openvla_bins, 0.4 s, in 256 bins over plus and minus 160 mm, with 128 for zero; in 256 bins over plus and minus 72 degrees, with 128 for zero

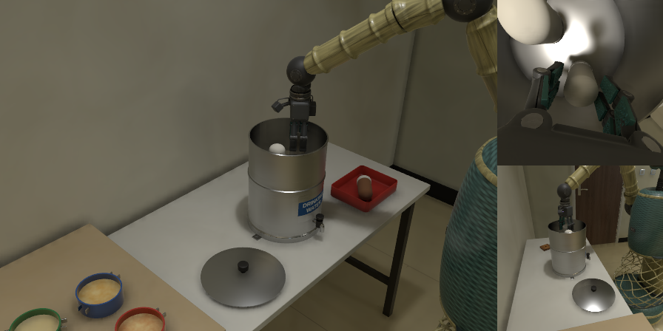R 154 -78 1680, 0 85 53, 6 -52 85, 63. Camera 1093, 1 -85 -52

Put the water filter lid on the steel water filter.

128 112 118 128 126 127 142
